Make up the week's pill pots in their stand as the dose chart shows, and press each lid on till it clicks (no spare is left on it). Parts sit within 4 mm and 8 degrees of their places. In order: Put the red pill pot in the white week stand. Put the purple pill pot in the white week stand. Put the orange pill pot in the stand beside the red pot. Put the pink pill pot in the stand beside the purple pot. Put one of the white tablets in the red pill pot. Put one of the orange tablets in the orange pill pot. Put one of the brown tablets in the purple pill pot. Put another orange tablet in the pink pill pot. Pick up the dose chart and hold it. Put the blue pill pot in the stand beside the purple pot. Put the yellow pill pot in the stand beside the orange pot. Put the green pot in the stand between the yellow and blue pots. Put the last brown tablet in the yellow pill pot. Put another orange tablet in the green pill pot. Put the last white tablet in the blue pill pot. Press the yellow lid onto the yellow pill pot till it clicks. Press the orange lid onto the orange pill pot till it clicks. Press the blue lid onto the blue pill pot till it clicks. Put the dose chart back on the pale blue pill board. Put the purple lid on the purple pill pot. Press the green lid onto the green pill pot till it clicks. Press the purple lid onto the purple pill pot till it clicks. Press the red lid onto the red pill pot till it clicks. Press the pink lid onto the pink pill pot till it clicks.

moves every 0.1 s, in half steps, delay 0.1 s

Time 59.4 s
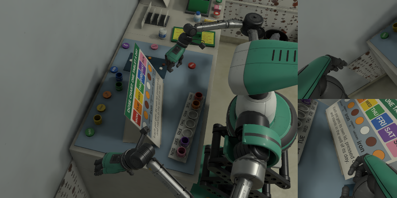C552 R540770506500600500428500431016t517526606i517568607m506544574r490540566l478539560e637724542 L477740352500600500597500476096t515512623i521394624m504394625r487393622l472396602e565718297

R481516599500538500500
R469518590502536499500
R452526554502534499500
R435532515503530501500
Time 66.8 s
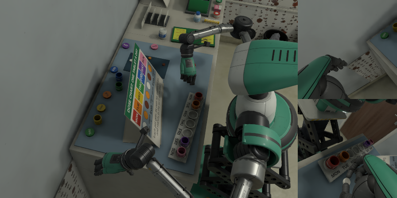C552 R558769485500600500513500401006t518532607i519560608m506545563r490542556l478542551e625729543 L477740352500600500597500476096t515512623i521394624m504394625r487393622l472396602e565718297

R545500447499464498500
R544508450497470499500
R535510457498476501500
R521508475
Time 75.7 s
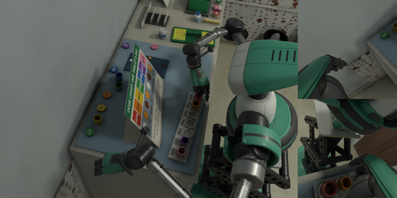C552 R570766467500600499546499411066t517493625i516606624m506543573r490540564l478538558e615731542 L477740352500600500597500476096t515512623i521394624m504394625r487393622l472396602e565718297

R498500505t500503501i500498501
R482502526500506500500t500510501i500492502
R461504550500512500500t500511501i500489502
R444506569500518500500t500511499i500488500
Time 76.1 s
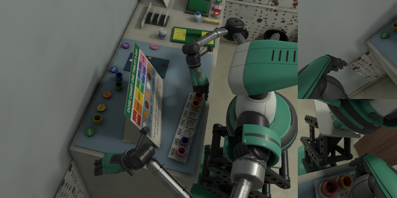C552 R568767469500600500544499410065t516493625i515602625m506543574r490541566l479539560e616731543 L477740352500600500597500476096t515512623i521394624m504394625r487393622l472396602e565718297

R438508580500524500500t500509495
R433508584503530501500t500510489i500497497
R433508584503532501500t500511484i499495490
R433510584503534501500t500510487i500489482
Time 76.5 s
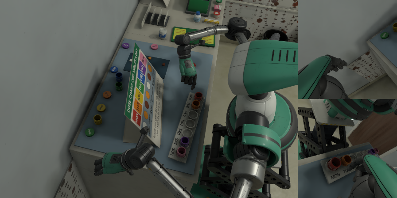C552 R557768483501600499531499405045t516506622i516589626m506543574r490541566l479539560e619731543 L477740352500600500597500476096t515512623i521394624m504394625r487393622l472396602e565718297

R435510583503536501500t501511493i501490485
R434508582503538501500t501510497i502491492e491496499
R436508581501538502500t501505499i502491498
R436506581501538502500i500495500
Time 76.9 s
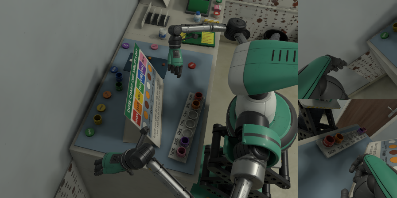C552 R542770503500600500503500400023t517522607i516576608m506543574r490541566l479539560e618731543 L477740352500600500597500476096t515512623i521394624m504394625r487393622l472396602e565718297

R436508581503538501500t500499500i500496500
R432508582503538501500
R433508584503538501500t500502500
R433508584503534501500t500502499i500497499m500500499r500500499l500500499
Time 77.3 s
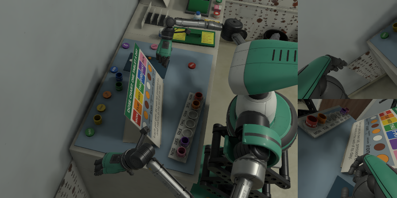C552 R530771518500600500479500402018t517523606i517569608m506543574r490541566l479539560e612732542 L477740352500600500597500476096t515512623i521394624m504394625r487393622l472396602e565718297

R434510582503532501500t500501500i500499500m500501500r500499500
R436514576503528501500t500501500i500501500
R444520567503522501500m500500501e444498482
R457528552503516501500i500501500l500500501
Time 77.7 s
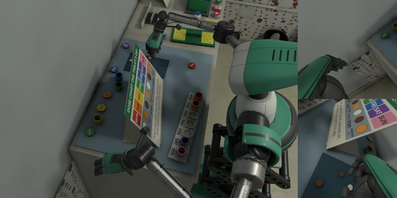C552 R515774538501600500454500411016t517525606i517568607m506544574r490540566l479539559e602734539 L477740352500600500597500476096t515512623i521394624m504394625r487393622l472396602e565718297

R469532537503512501500
R483522519
hold
Rr500501500
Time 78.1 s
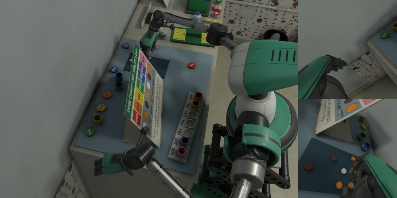C552 R508780546501600500446500416016t517526606i517569608m506544575r490540566l479539560e593735536 L477740352500600500597500476096t515512623i521394624m504394625r487393622l472396602e565718297

hold
R499502498
R500522500
R502540499
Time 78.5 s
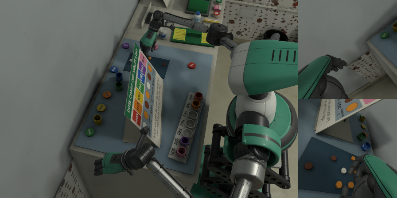C552 R508780546500600500446500416016t517526606i517569608m506544575r490540566l479539560e594735536 L477740352500600500597500476096t515512623i521394624m504394625r487393622l472396602e565718297

R503544501
R500536500t500502500i500497500
R500522500t501505500i501495500
R500510500
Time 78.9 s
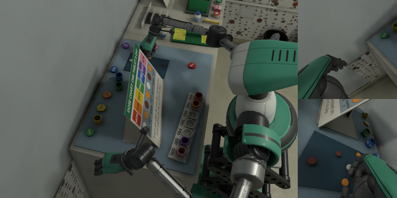C552 R508788546500600500446500416015t517526606i517568608m506544575r490540566l479539560e593738535 L477740352500600500597500476096t515512623i521394624m504394625r487393622l472396602e565718297

Ri500495500
Ri500495500
Rt500501500i500495500
Rt500502500i501495500
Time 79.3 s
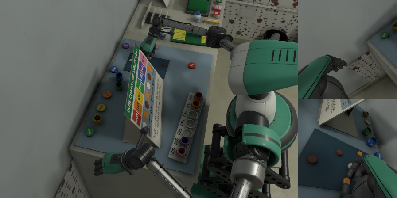C552 R508790546500600500446500416007t518531606i518562608m506543575r490540566l479539560e593738535 L477740352500600500597500476096t515512623i521394624m504394625r487393622l472396602e565718297

Rt500503500i501495500
Rt500501499i500498499m500500499l500500499
Rt501505497i501495496m500500497r500500498l500500498
Rt501509495i502492494r500500497l501500497
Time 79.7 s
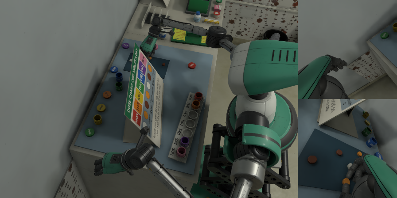C552 R508790546500600500446500416006t518531607i518559609m506543575r490540566l479539560e593738535 L477740352500600500597500476096t515512623i521394624m504394625r487393622l472396602e565718297

Rm500500497
Rt500510496i501489495m500500497r500500497l501501497
R500496500m500500497r500500497
R500478500m500500497l500500498
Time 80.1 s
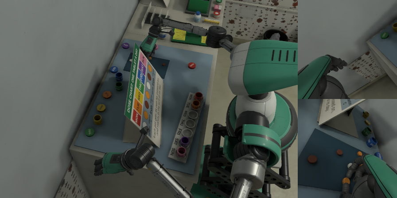C552 R508790546500600500446500416005t518532607i519560608m506544571r491540563l479539557e593738535 L477740352500600500597500476096t515512623i521394624m504394625r487393622l472396602e565718297

R503454497501498502500t501510495m500500497r499500497l500500498
R511432483501492502500
R523424468500484500500i502490494m500500497r500501497l500501498
R536442442499476498500e533480516
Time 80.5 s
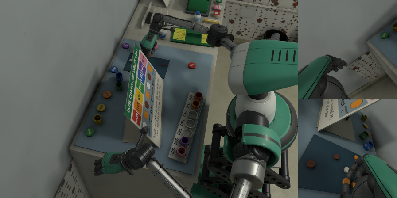C552 R509781545499600501448500414005t518532607i518559609m506544567r490540559l479540554e595736536 L477740352500600500597500476096t515512623i521394624m504394625r487393622l472396602e565718297

R550466422497472499500
R557484411497470499500m500501498r500501498l500501498
R561492410498466501500
R559494410497464499500
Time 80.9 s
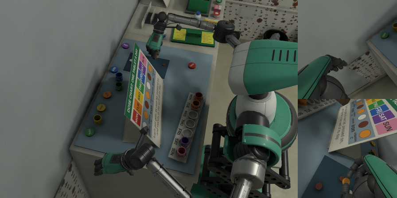C552 R518773530499600501466501406005t518532607i518559609m506544564r490541557l479541552e604733540 L477740352500600500597500476096t515512623i521394624m504394625r487393622l472396602e565718297

R557494411499464498500r499501499
R555492412499462498500
R554492414497462499500
R553494417497462499500
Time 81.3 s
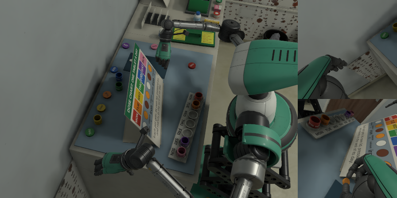C552 R529772514499600501488501401006t518532607i518559609m506545563r490542556l478542551e611733541 L477740352500600500597500476096t515512623i521394624m504394625r487393622l472396602e565718297

R555494416497462499500e503496501
R554494414497462499500e496496499
R554492414497462499500
R557492411499462498500
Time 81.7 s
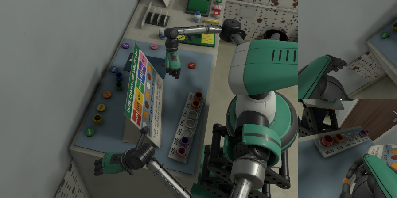C552 R540770496499600501515501401006t518532607i518559609m506545563r490543556l478542551e611733542 L477740352500600500597500476096t515512623i521394624m504394625r487393622l472396602e565718297

R556494409499464498500
R558496409497466499500
R557496411497470499500
R553498417500474500500
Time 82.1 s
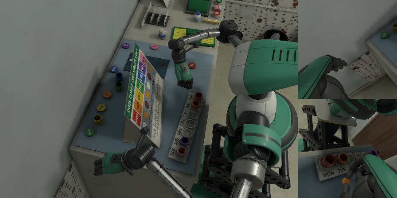C552 R553769475499600500544501410006t518532607i518559609m506545563r490543556l478542551e607735540 L477740352500600500597500476096t515512623i521394624m504394625r487393622l472396602e565718297

R547502425500478500500e464506488
R539508437497484499500
R531510450497490499500
R518508472
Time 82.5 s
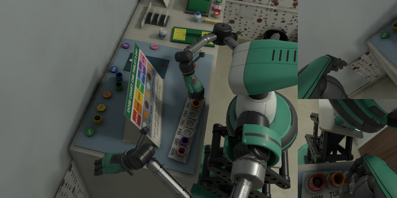C552 R563769459499600501558501419006t518532607i518559609m506545563r490543556l478542551e599736538 L477740352500600500597500476096t515512623i521394624m504394625r487393622l472396602e565718297

R507502491498498501500
hold
hold
R502520510499500498500
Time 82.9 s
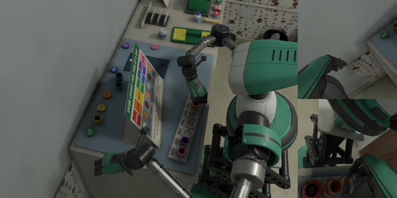C552 R566771455499600500560500420006t518532607i518559609m506545563r490543556l478542551e598738537 L477740352500600500597500476096t515512623i521394624m504394625r487393622l472396602e565718297

R504540518
R505542513
R502532506
R500520500
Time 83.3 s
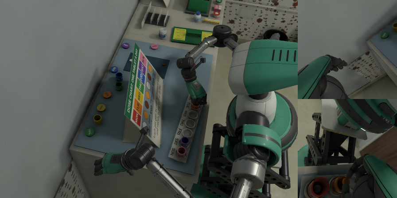C552 R566777458500600499560499420006t518532607i518559609m506545563r490543556l478542551e601739538 L477740352500600500597500476096t515512623i521394624m504394625r487393622l472396602e565718297

R500510500502500499500t500508496i501492496
Rt500503499i500497499
R500500500t500499500i500501500
Rt500498500
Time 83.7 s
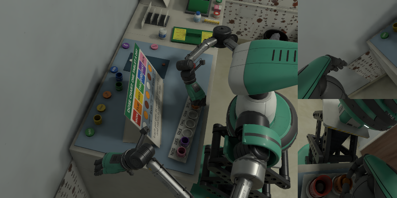C552 R566780458501600500560500420006t518532607i518559609m506545563r490543556l478542551e601740538 L477740352500600500597500476096t515512623i521394624m504394625r487393622l472396602e565718297

Rt500497501i500503500
Rt500495500i499507500m500499504r500498502l500499501
Rt499494499i499508499m500500506r500498506l500498505
Rt499497499m500500506r500499505l500499504
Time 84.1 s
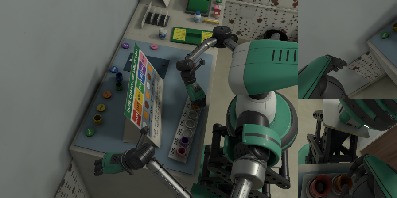C552 R566780458500600500560500420011t518528608i518563609m506544564r490542556l478541551e601740538 L477740352500600500597500476096t515512623i521394624m504394625r487393622l472396602e565718297

Rm500500506r500500503l501498504
Rm500499505r500500502l501499504
R502496499r500500502l501500504
R501472497m500500502r500500502
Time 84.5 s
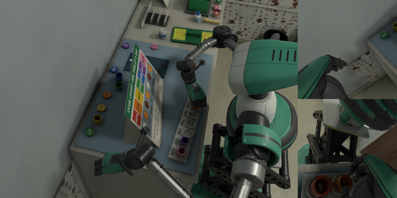C552 R566780458500600500560500420016t517525607i517569608m506544571r490541561l478539556e601740538 L477740352500600500597500476096t515512623i521394624m504394625r487393622l472396602e565718297

R500446494r500500502
R496438484r500500502l500500501
R496446476r500500502e467482491
R496468482
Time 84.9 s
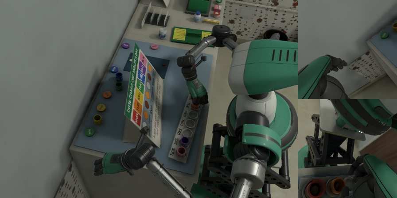C552 R566771456500600500560500420016t517525607i517569608m506543574r490541564l479539559e598738537 L477740352500600500597500476096t515512623i521394624m504394625r487393622l472396602e565718297

hold
R500498500
hold
Rt501500500
